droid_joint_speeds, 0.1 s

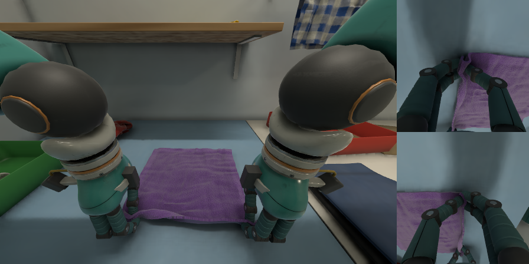R joints 104 43 -121 121 -107 42 103, 332 -98 30, 4 8 -100, -100 0 -4, 0, tips 0 -8 147, 12 4 147, -12 4 148. L joints 87 51 -104 120 -113 61 96, 348 134 18, 8 0 -100, 100 3 8, 3, tips 0 12 146, 12 -9 147, -12 -7 147. Torso joints 485. Base. Head 0 29. Camera 199 0 289, 88 0 -48, 0 -100 0

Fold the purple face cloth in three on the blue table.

[0.00, 0.00, 0.00, 0.00, -0.01, 0.00, 0.01, 1.00, 0.000, 0.000, 0.000, 0.000, 0.000, 0.000, 0.000, 0.000, 0.000, 0.02, 0.11, 0.03, 0.11, -0.02, -0.06, -0.08, 1.00, 0.000, 0.000, 0.000, 0.000, 0.000, 0.000, 0.000, 0.000, 0.000, 0.000, 0.000, 0.000, 0.00, 0.00, 0.00]
